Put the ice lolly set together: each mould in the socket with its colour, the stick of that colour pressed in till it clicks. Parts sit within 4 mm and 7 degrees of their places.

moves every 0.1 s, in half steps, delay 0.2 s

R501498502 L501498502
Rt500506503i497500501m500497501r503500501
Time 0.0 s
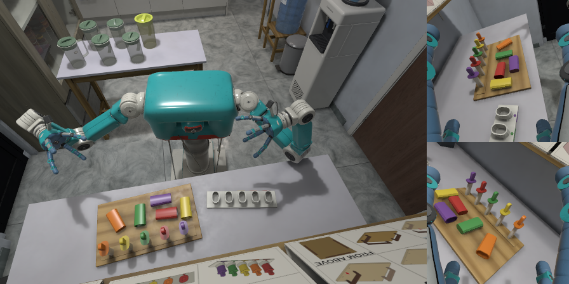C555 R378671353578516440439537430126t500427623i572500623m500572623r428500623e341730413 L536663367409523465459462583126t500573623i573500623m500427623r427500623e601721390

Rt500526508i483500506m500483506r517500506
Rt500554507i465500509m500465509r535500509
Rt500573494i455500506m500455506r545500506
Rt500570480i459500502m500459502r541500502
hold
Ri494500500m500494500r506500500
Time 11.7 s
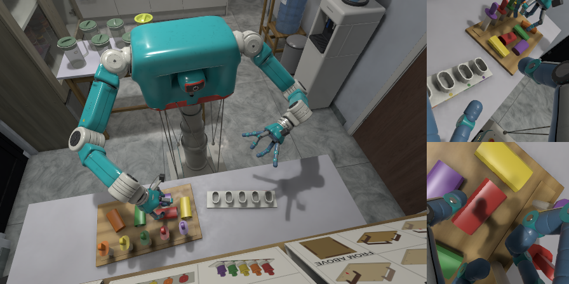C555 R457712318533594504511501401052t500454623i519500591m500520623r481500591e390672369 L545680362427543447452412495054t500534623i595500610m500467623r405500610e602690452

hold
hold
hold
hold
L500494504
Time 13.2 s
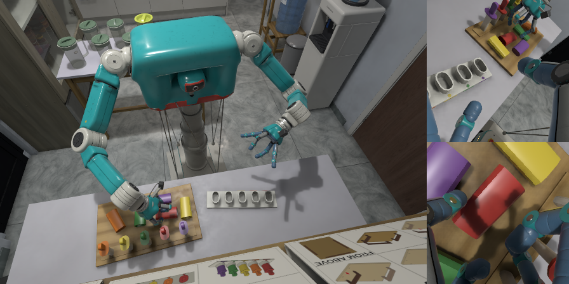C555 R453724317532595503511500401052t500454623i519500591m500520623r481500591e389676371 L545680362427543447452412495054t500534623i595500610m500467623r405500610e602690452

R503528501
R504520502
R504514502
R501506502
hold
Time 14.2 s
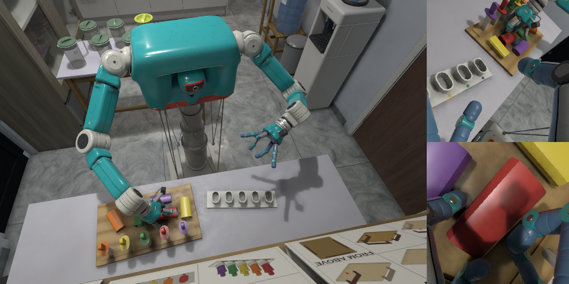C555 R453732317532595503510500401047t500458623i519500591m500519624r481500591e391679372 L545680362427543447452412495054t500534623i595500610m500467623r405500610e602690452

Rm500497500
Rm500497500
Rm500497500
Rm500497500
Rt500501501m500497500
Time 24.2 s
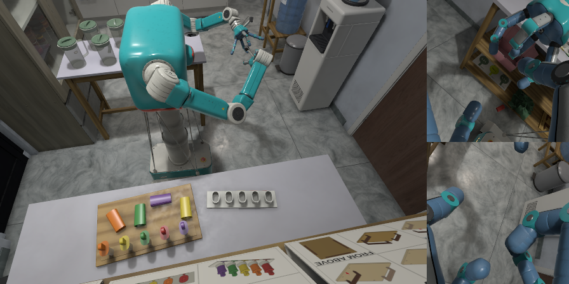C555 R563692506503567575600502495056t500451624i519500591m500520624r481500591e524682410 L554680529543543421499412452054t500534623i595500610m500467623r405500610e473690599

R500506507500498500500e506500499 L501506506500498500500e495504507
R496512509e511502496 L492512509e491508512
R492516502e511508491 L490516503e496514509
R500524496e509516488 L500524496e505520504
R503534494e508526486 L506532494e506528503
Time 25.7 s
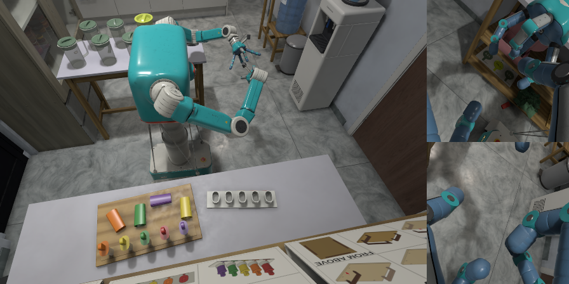C555 R562719508502567575600502496056t500451624i519500591m500520624r481500591e530702406 L553708531545543422500412452054t500534623i595500610m500467623r405500610e470711603

R499538498e507540496 L497538499e503540505
R498542501e507542496 L499540498e502542503
R498542501e508542498 L499540498e502542503
R499538498e508540498 L498536501e503540505
R497540499e507540496 L498538501e503540505
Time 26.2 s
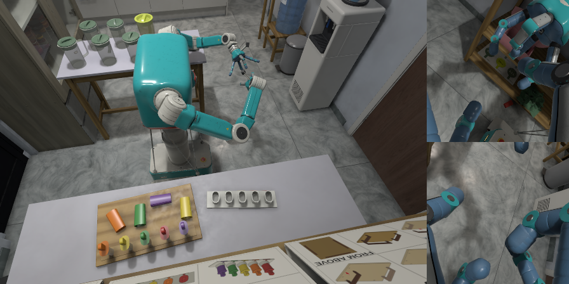C555 R562730508501566575600503496056t500451624i519500591m500520624r481500591e532713405 L553718530545543422500412452054t500534623i595500610m500467623r405500610e471722605

R497540499e508542498 L498540501e502540503
R500538500e508542498 L500540500499500503500e503540505
R500536500e508540498 L499538498e505540504
R498498501 L498498501500500500500
hold
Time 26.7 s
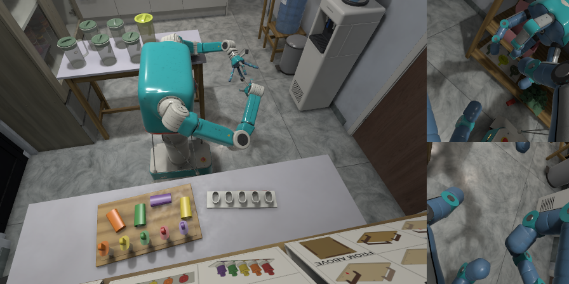C555 R562737508502566575600501496056t500451624i519500591m500520624r481500591e535721404 L553726531544543421501412452054t500534623i595500610m500467623r405500610e471731606

hold
hold
hold
R498498501499502503500
R498498501501516518500
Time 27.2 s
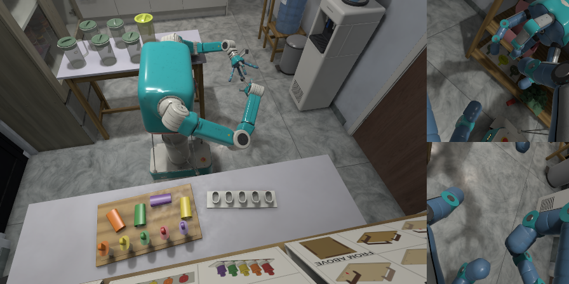C555 R562739508501566575600502496056t500451624i519500591m500520624r481500591e534721404 L553727531544544422501412452054t500534623i595500610m500467623r405500610e471730606

R500496500500532535500
R499498498500548556500
R500498500502562571500e488524512
R498498501501568578500
R498496501501570581500
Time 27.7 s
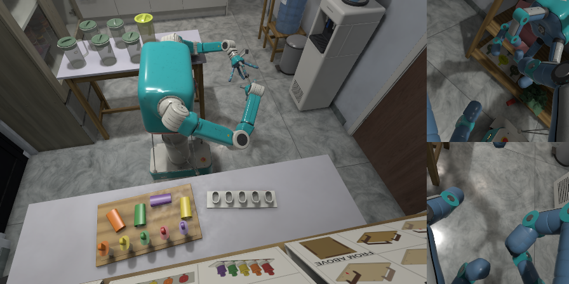C555 R562739508501566575585539464056t500451624i519500591m500520624r481500591e533724406 L553727531544544422501412452054t500534623i595500610m500467623r405500610e471731606

R500498500501572581500
R500500500501572581500e481528518
R499498503501572581500
R499498503501570581500
R499498503501568578500
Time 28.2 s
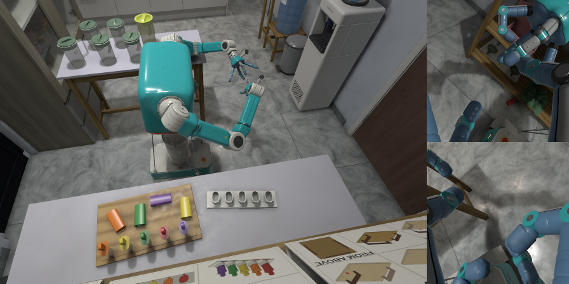C555 R562739508501567575492574434056t500451624i519500591m500520624r481500591e529730410 L553727531544544422501412452054t500534623i595500610m500467623r405500610e471731606

R500498500501566573500
R500496500502556563500
R499496503501544550500
R499498503500530535500
R499498503499520522500e491508512
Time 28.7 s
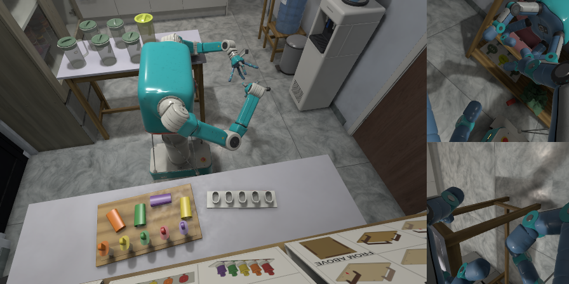C555 R562739508501566575425550457056t500451624i519500591m500520624r481500591e525734414 L553727531544544422501412452054t500534623i595500610m500467623r405500610e471731606

R500498500500510512500
hold
hold
hold
hold
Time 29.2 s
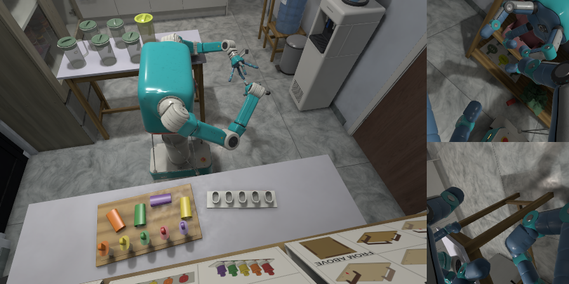C555 R562739508501566575419544462056t500451624i519500591m500520624r481500591e524735416 L553727531544544422501412452054t500534623i595500610m500467623r405500610e471731606

hold
R501498502
hold
R499498503
hold
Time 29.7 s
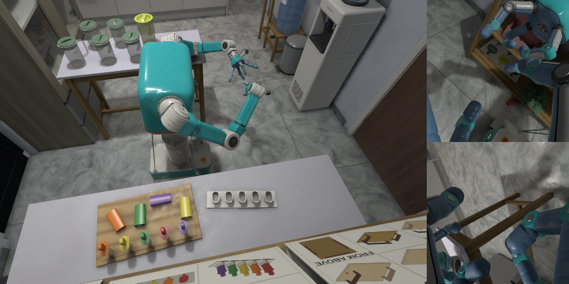C555 R562739508501566575419544462056t500451624i519500591m500520624r481500591e524735416 L553727531544544422501412452054t500534623i595500610m500467623r405500610e471731606

hold
L500484500
L503470501
L516452495
L530440487
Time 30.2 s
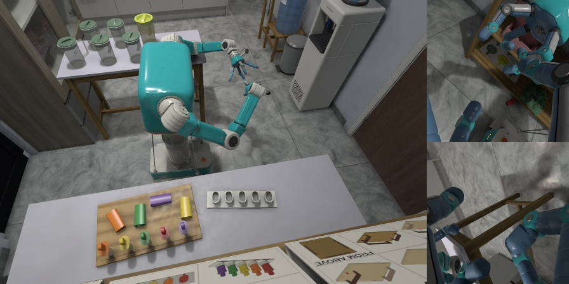C555 R562739508501566575419544462056t500451624i519500591m500520624r481500591e524735416 L554723531544544422501412452054t500534623i595500610m500467623r405500610e473729606

L551434480
L569432476
L579434473
L582438471
L583440468
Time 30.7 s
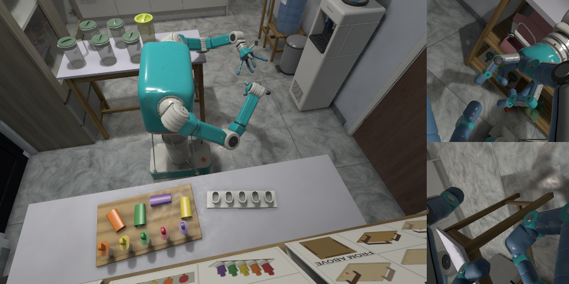C555 R562739508501566575419544462056t500451624i519500591m500520624r481500591e524735416 L571707525544543421501412452054t500534623i595500610m500467623r405500610e492720601

L583440468
R498498501 L584442470
L584442470
L584442470
L580442470502498499500
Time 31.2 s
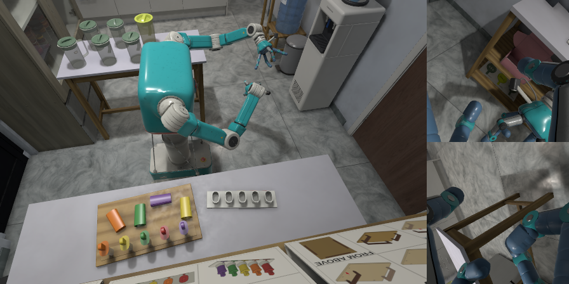C555 R562739509501566575419544462056t500451624i519500591m500520624r481500591e524735416 L594691517544543421501412452054t500534623i595500610m500467623r405500610e513706587

L567450475
L550462483
L527478491
hold
hold
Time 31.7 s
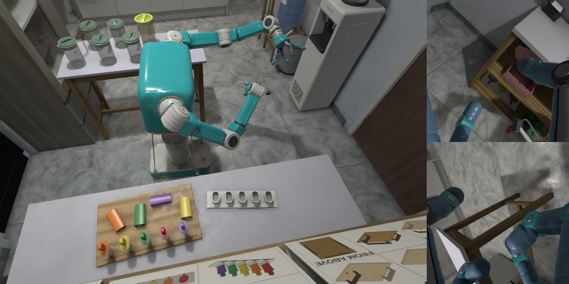C555 R562739508501566575419544462056t500451624i519500591m500520624r481500591e524735416 L608682512544544422502412452054t500534623i595500610m500467623r405500610e523692573

hold
hold
Le503516485
Le506526471
Le506528466
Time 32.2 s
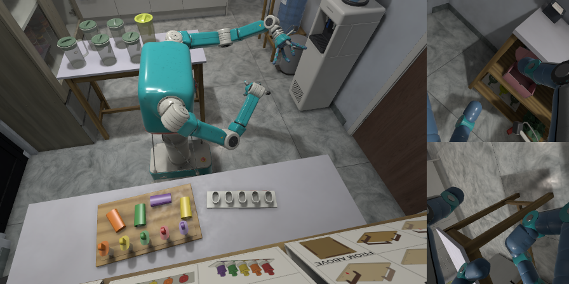C555 R562739509501566575419544462056t500451624i519500591m500520624r481500591e524735416 L608682512544543422501412452054t500534623i595500610m500467623r405500610e523693572

Le506522466
Le505520465
Le506518462
Le503514470
L499496498
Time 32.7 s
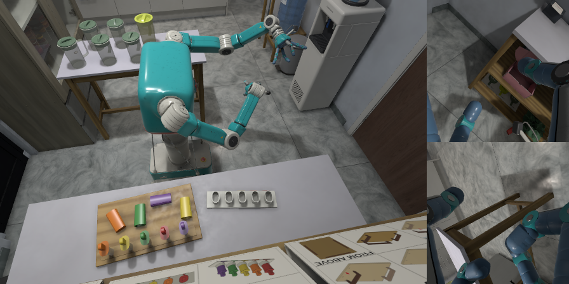C555 R562739509501566575419544462056t500451624i519500591m500520624r481500591e524735416 L608682512544543422501412452054t500534623i595500610m500467623r405500610e525699562

hold
hold
hold
hold
R499496503504502502500
R503494510510504506500
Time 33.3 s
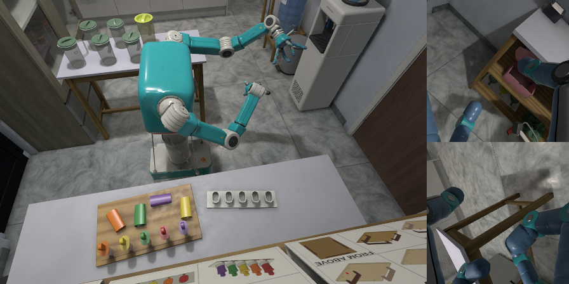C555 R562739509501566575419544462056t500451624i519500591m500520624r481500591e524735416 L608682512545544422502412452054t500534623i595500610m500467623r405500610e525700560

R509492516517506509500e497504499
R516490519521510513500e498504497
R521486520529514518500e496506498
R529484522536518523500e491510501
R542482520540524525500e491510501
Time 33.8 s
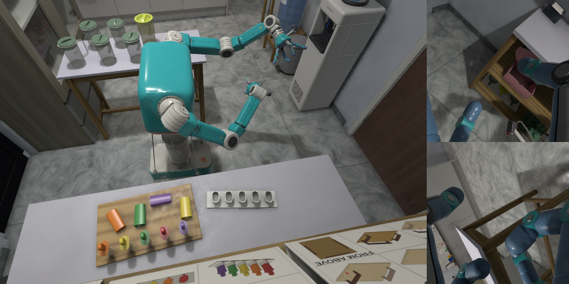C555 R565737513501553585412540476056t500451624i519500591m500520624r481500591e523737416 L608682512545544422502412452054t500534623i595500610m500467623r405500610e525700561

R553482515545530529500e488512500
R568484505547536533500e487514501
R580490490549542536500e487514501
R594500475550550538500e484514500
R604514456548556539500e484516500
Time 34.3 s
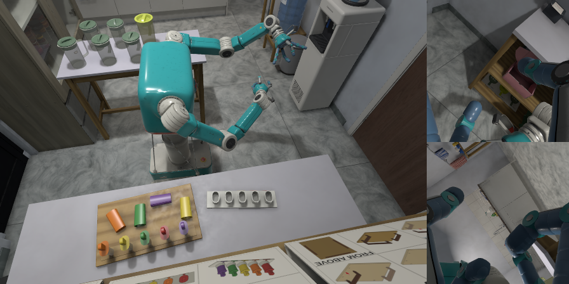C555 R582733516518517597402515516056t500451624i519500591m500520624r481500591e520739417 L608682512545544422502412452054t500534623i595500610m500467623r405500610e525700561

R609532437547562542500e482516501
R610552418543566542500e483516503
R602572401539568542500e483514503
R590590388534570543500
R574604376528572544500
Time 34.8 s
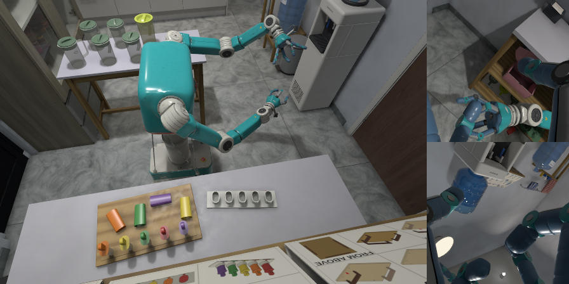C555 R614746494572497569436460566056t500451624i519500591m500520624r481500591e516743417 L608682512545544422502412452054t500534623i595500610m500467623r405500610e525700561

R551614373522570542500
R531618371519566540500e488510500
R509618379515562538500e488508500
R494608390508556534500e491506501
R481596404506550531500e492506502
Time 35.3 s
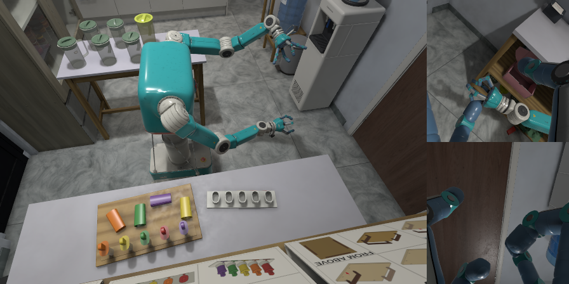C555 R625775462596519522495435576056t500451624i519500591m500520624r481500591e512746417 L608682512545544422502412452054t500534623i595500610m500467623r405500610e525700561

R474582420503542526500e492506502
R474564436503534521500e495504503
R477544453502524515500e497502502
R484526472501514509500
R493510488500506504500
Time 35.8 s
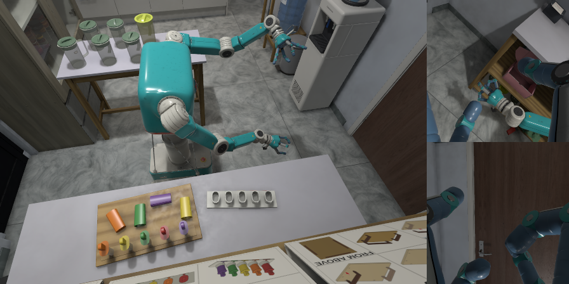C555 R619797441591540488537436568056t500451624i519500591m500520624r481500591e510748417 L608682512545544422502412452054t500534623i595500610m500467623r405500610e525700561

R498500497
hold
hold
hold
hold
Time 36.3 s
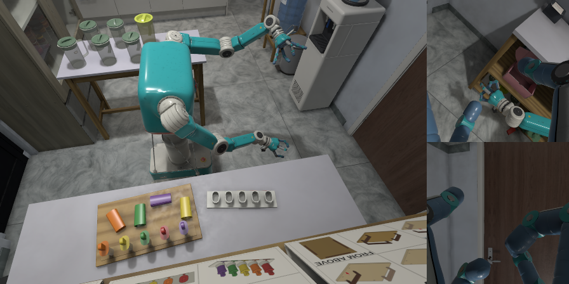C555 R618798440590541487539437567056t500451624i519500591m500520624r481500591e510748417 L608682512545544422502412452054t500534623i595500610m500467623r405500610e525700561

R499494498
hold
hold
hold
R498498501 L497498499
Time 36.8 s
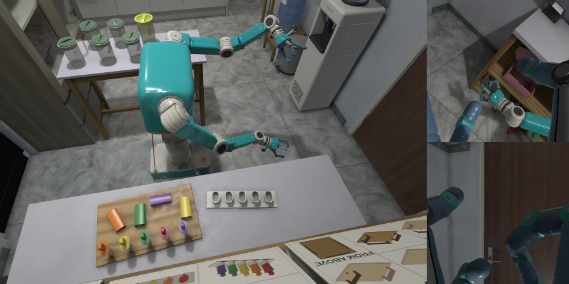C555 R618798440590541487539437567056t500451624i519500591m500520624r481500591e510748417 L608682512545544422502412452054t500534623i595500610m500467623r405500610e525700561

R497504499e501508502 L498506501e501506509
R498516501498500501500e498520501 L498516501e501514518
R497528499e498536501 L500528500e501524522
R498534501e497546499 L500536500e504534523
R497542499e499550498 L498542501e504542523
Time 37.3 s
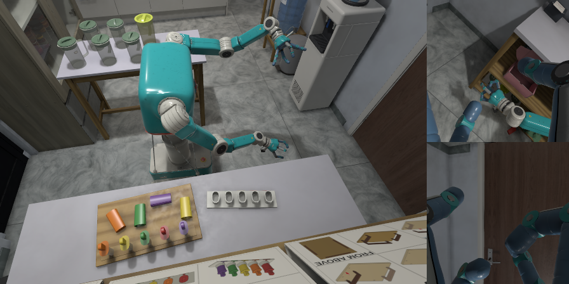C555 R618803440590542487539438568056t500451624i519500591m500520624r481500591e510752417 L608688512545544422502412452054t500534623i595500610m500467623r405500610e525703564

R497552499e501548502 L498550501e502546524
R499550498e501546502 L500548500e502546520
R498542501e500548500 L500544500e505544516
R500536500500500500500e498550497 L497538499e505542513
R499538498e496552498 L497538499e505542513
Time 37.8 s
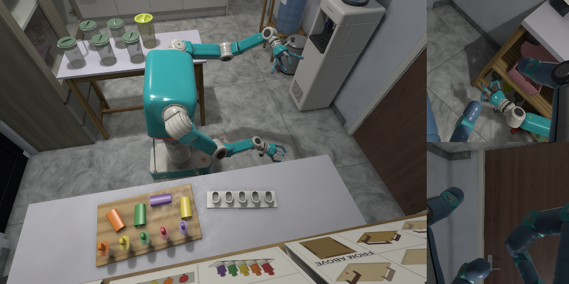C555 R618815440590542487539437567056t500451624i519500591m500520624r481500591e510765417 L609700512545544422502412452054t500534623i595500610m500467623r405500610e526715569

R497538499e496552498 L498536501498500501500e507542512
R497540499e496552498 L498538501e507542512
R499536498e496552498 L498538501e507542512
R500538500e497550499 L499540498e507542512
R498538501e497550499 L499538498e507542512
